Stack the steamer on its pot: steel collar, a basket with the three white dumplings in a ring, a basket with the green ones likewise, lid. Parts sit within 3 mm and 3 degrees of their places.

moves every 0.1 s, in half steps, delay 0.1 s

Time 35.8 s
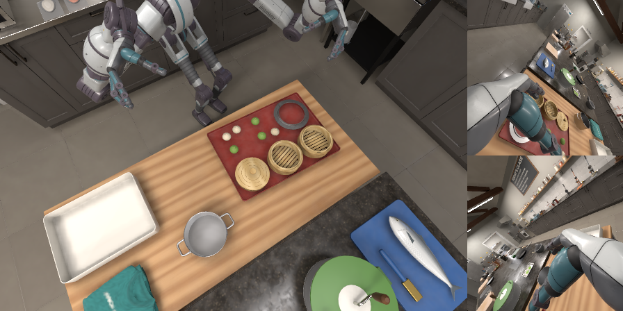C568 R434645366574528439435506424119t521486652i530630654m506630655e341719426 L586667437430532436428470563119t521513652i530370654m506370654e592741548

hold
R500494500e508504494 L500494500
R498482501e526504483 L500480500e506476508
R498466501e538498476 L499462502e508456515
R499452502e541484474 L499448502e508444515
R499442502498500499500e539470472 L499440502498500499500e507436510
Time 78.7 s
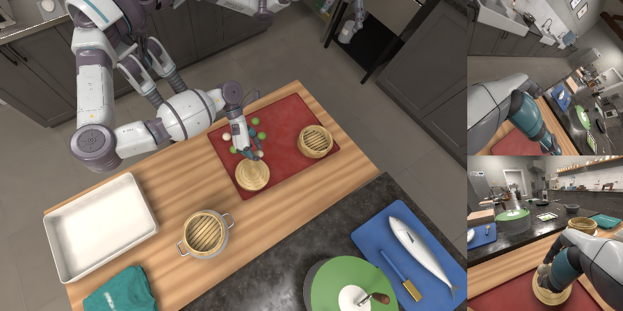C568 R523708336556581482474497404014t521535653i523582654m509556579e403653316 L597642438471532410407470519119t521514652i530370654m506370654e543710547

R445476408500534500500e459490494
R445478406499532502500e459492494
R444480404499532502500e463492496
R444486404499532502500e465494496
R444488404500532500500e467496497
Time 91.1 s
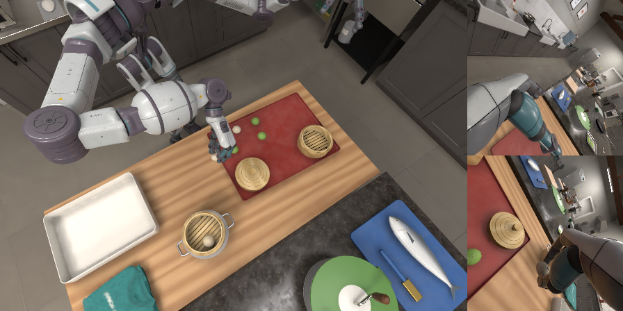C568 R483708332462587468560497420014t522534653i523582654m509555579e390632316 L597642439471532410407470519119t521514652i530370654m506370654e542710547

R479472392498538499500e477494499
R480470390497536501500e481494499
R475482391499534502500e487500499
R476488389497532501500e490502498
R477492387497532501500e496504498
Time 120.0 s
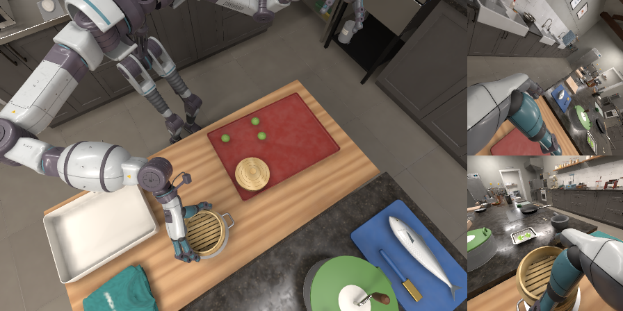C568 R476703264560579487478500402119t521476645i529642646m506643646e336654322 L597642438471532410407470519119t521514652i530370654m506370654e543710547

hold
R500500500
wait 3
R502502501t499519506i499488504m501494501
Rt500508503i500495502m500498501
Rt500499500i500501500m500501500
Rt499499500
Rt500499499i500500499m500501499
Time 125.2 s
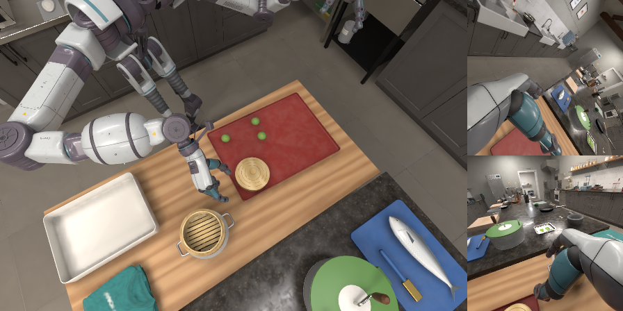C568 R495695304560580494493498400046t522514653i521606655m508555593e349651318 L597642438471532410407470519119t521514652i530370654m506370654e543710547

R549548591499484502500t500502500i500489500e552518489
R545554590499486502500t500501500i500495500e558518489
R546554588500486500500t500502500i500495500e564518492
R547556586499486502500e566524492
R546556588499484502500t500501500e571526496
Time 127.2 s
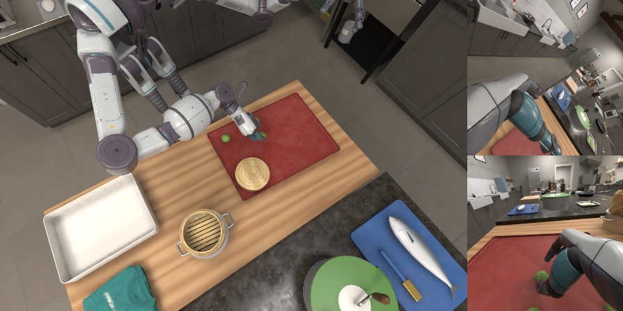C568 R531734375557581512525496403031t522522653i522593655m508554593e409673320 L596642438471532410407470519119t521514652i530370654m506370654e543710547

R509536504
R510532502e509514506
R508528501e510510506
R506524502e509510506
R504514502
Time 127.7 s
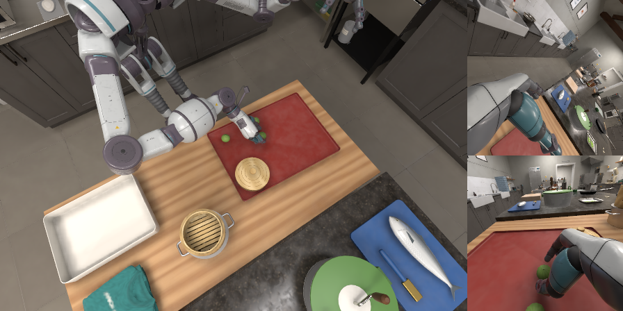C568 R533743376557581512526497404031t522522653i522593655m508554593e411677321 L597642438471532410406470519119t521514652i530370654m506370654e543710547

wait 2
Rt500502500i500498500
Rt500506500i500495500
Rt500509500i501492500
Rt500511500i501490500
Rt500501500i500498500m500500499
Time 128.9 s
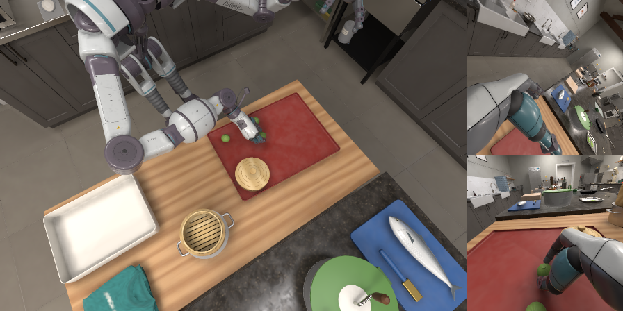C568 R533744376557581512526497404018t522531653i523584654m509554589e411678322 L597642438471532410407470519119t521514652i530370654m506370654e543710547

Rm500500496
Rt500509498i501492498m500500496
Ri501491498m500500496
R500496500
R498468495500504500500m500500496
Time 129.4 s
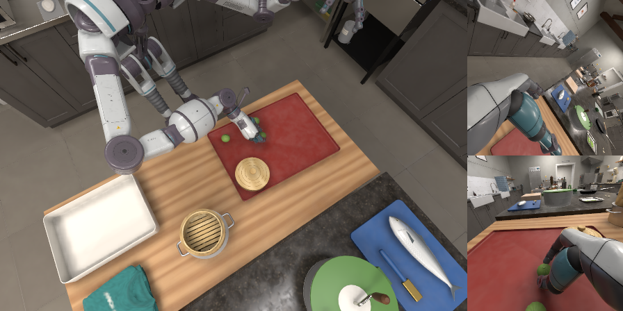C568 R533744376557581512526497404016t521532653i523583654m509554583e411678322 L597642438471532410407470519119t521514652i530370654m506370654e543710547

R494438489500508500500e497470492
R484420470500514500500e487460488
R475418451500518500500t502508499m500502499e474456485
R467422437500522500500e464458483
R463428427500526500500e461458484
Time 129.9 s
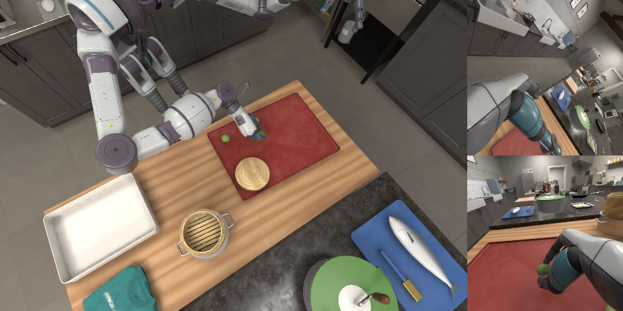C568 R530729369558581507517497402015t521533653i523582654m509555579e408671319 L597642439471532410407470520119t521514652i530370654m506370654e543710547

R460436423500528500500e460466488
R461440421499528502500e463472491
R460444419499530502500e463472491
R459450416501532503500e464474492
R459452414500532500500e466476493
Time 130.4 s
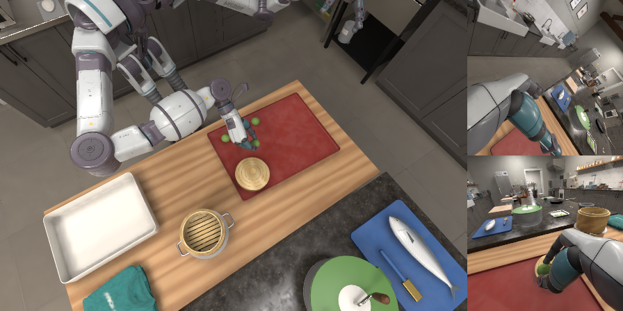C568 R520711349558581493493497400015t522534653i523582654m509556579e397662316 L597642439471532410407470519119t521514652i530370654m506370654e543710547

R458454412500534500500e470476494
R458458412499534502500e472480495
R456458411499534502500e473482498
R456464411499534502500e475486498
R457466409500534500500e477486499
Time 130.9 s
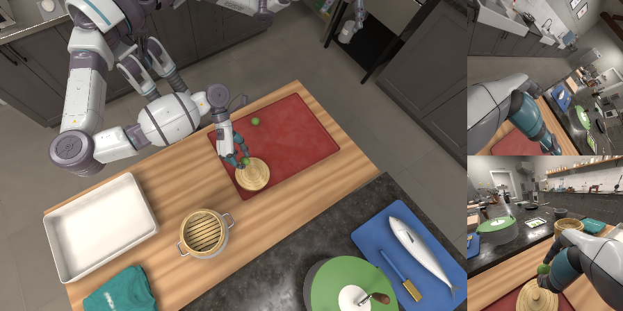C568 R509700325554581477464497407015t522534653i523582654m509556579e388657314 L597642438471532410407470519119t521514652i530370654m506370654e543710547

R457472409500534500500e481486499
R456474406499534502500e479488498
R454476406499532502500e477492499
R456478406497530501500e478492500
R454488406497530501500e483494500
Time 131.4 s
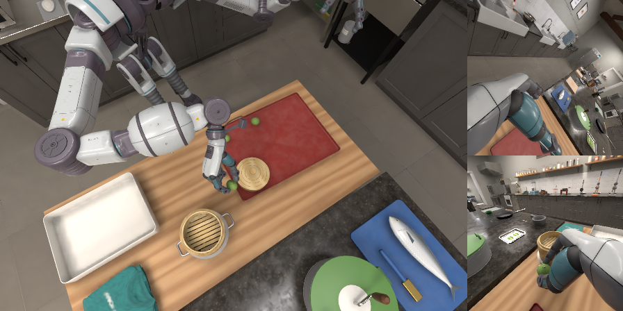C568 R498692300544581462438497422015t522534653i523582654m509556579e381653314 L597642438471532410406470519119t521514652i530370654m506370654e543710547

R455492404500528500500e483496500
R455498404500526500500e485500500
R456500406498524499500e485500500
R459510414498520499500e485502500
R464514425500514500500e487504501
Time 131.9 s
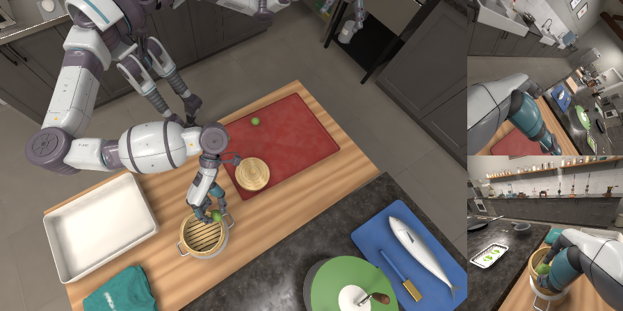C568 R485690274533581452421497439015t522534653i523582654m509556579e377653314 L597642438471532410406470519119t521514652i530370654m506370654e543710547

R470516440499508502500e487504501
R478514454497504501500
R488512476
hold
hold
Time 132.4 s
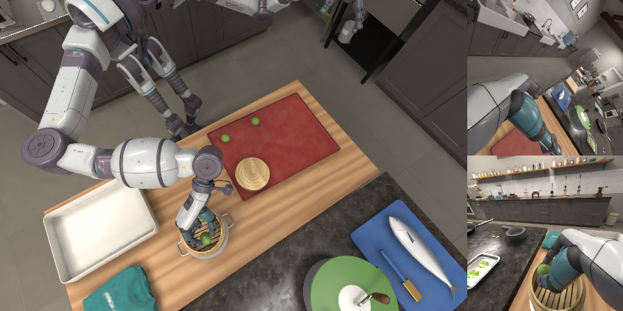C568 R478693259529581450416497445015t522534653i523582654m509556579e373654314 L597642438471532410407470519119t521514652i530370654m506370654e543710547

hold
R501522498
R502542496
R501550498
R501542498
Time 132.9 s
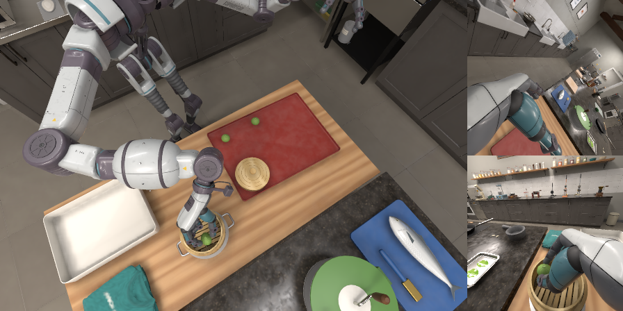C568 R479698259529581450416496445015t522534653i523582654m509556579e374656314 L597642439471532410407470519119t521514652i530370654m506370654e543710547

R500536500t501508498e500506500
R500526500
R499514502
hold
hold
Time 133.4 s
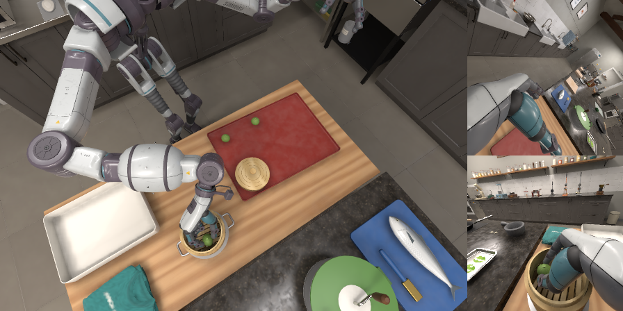C568 R479706259529581449416496445014t522534653i523582654m509556579e374658314 L597642439471532410407470519119t521514652i530370654m506370654e543710547

hold
R501498498
hold
R499500497
Rt501506499i501494499
Rt500502500i500498500
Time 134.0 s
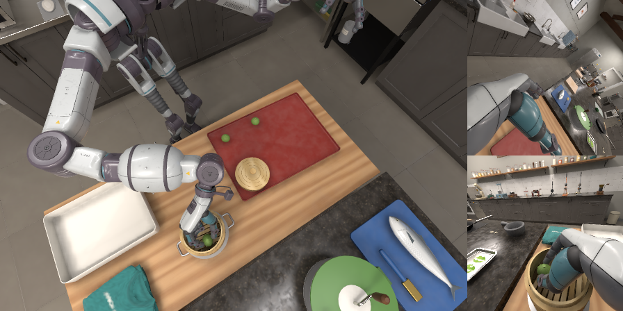C568 R479706258529581450416496445014t522534653i523582654m509556579e374658314 L597642439471532410407470519119t521514652i530370654m506370654e543710547

Rt500499500i500501500
hold
Rt500499500i500501500
Rt500499500
Rt500497500i499503500
Rt500494500i499505500m500499504
Ri499505500m500498508
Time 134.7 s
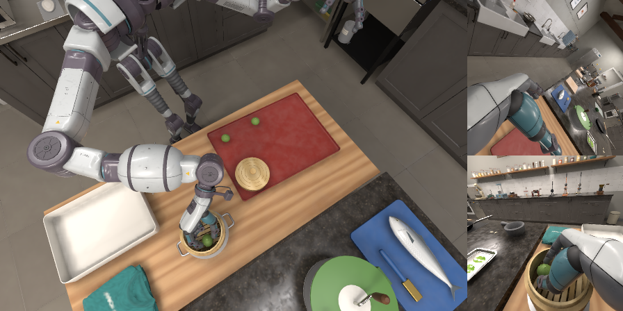C568 R479706258530581450416496445019t522531653i523585655m509556579e374658314 L597642438471532410407470519119t521514652i530370654m506370654e543710547

Rt500497500m500498509
Ri500501500m500499509
Rm500500503
Rm500500503
Rm500501503
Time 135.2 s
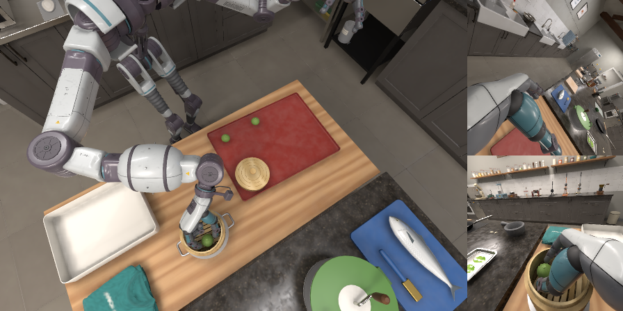C568 R479706258530581450416496445025t521527653i522590655m509554590e374658314 L597642438471532410407470519119t521514652i530370654m506370654e543710547

hold
hold
R494470509t500496500i500503500
R489438521500498500500
R487416538500490506500i499503500e476468501
R489418554500480515500e478464502
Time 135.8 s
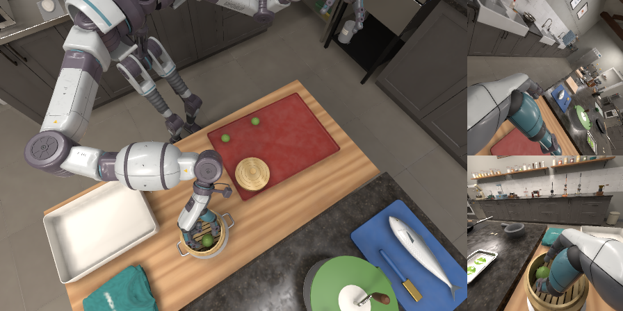C568 R478700260530581450417496445029t521524653i522592655m509555593e372656314 L597642438471532410407470519119t521514652i530370654m506370654e543710547

R495440569500474522500e482472501
R502470579499470523500e487482501
R511498580501470524500e494492500
R514508577501470524500e498494499
R514518573501470524500e504498500
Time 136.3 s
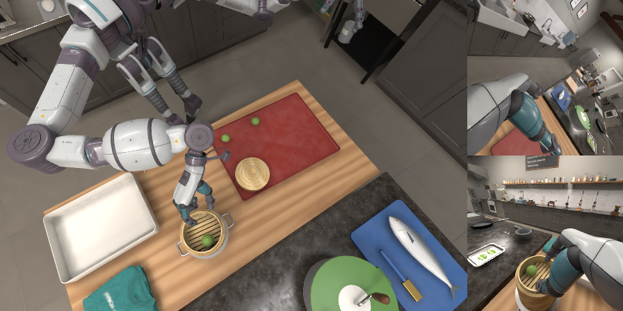C568 R476687279526585455433483428031t521523653i521593655m509555593e367650314 L597642439471532410407470520119t521514652i530370654m506370654e543710547

R513522570499468523500e506498500
R512526565499468523500e506500500
R513526564501470524500e507500499
R514526560501470524500e513498499
R513530557502470522500e509500499
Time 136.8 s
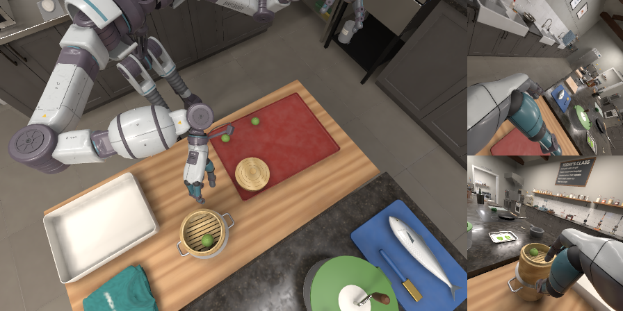C568 R479693297519590461461470413031t521523653i521593655m509555593e369650314 L597642439471532410406470520119t521514652i530370654m506370654e543710547

R512528555500470522500e509500499
R512528555500470522500e515500500
R513530557499470523500e514500497
R514528555501468524500e515498500
R514530555501470524500e516498498
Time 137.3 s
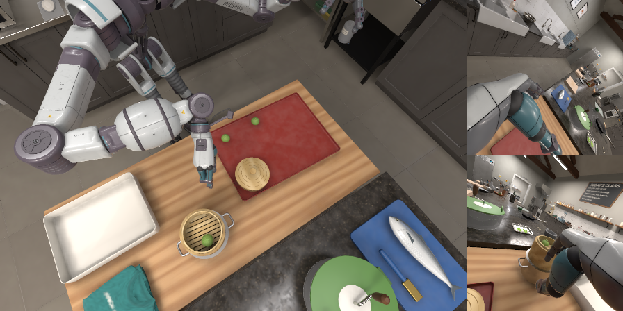C568 R482701312509593463494464407031t521523653i521593655m509555593e373650314 L596642438471532410407470519119t521514652i530370654m506370654e543710547

R512532555500470522500e520502499
R514532555500470522500e522504498
R514530555502470522500e524502499
R514532555501470524500e529498499
R514532555499470523500e532498500
